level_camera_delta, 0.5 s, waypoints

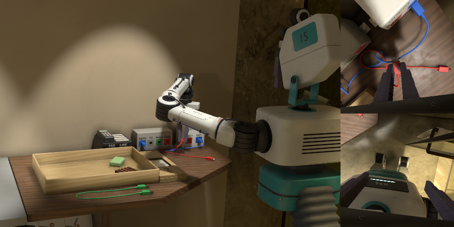R 486 284 1868, 0 100 0, 94 0 35, 128. L 80 574 2054, 1 100 0, 98 -1 -20, 15. Base. Camera 642, 1 22 98, 100 -4 0

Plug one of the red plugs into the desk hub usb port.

R500500500 L452520524500434502485 B500500500
